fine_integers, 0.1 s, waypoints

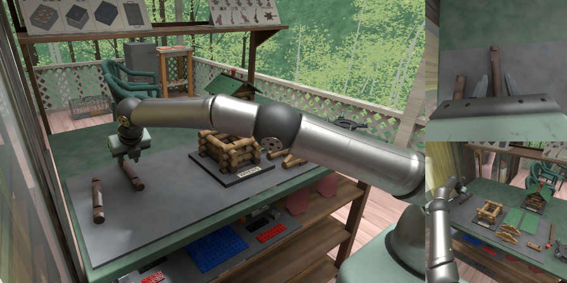R 707 455 73, 50 0 -87, 1 -100 0, 37. Camera -55 643 504, 75 -50 -44, -55 -83 0
70709,45478,7254,-30345,-93,-8083,3747

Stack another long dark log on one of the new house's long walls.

70710,45476,6254,-30356,-124,-8059,3747
